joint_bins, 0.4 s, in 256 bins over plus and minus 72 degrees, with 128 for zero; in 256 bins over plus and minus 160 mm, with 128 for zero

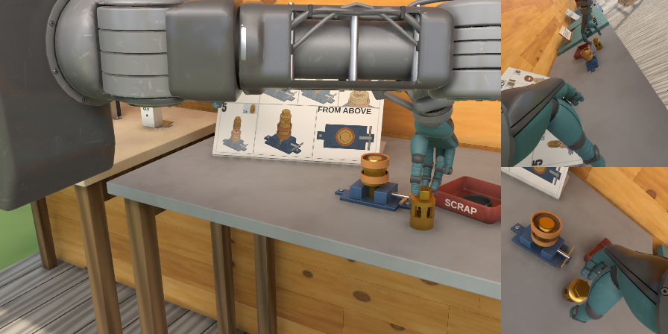R joints 86 62 -101 92 74 -57 38, 580 -361 80, -25 1 -97, 97 -3 -25, 59, tips 15 10 125, 24 84 125, 7 84 125, -10 41 66. L joints 60 39 -48 79 88 -78 -44, 614 190 170, 0 -1 -100, -29 96 -1, 96, tips 15 12 123, 21 -106 124, 4 -106 125, -13 -107 122. Torso joints 376. Base. Camera -390 -657 483, 77 53 -34, 56 -83 -4

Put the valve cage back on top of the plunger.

125 126 125 127 122 131 139 93 128 138 128 128 118 128 128 118 128 128 128 128 128 128 128 128 128 128 128 255 128 128 128 128 128 128 128 128 128 128 128 128 128 128 128 128
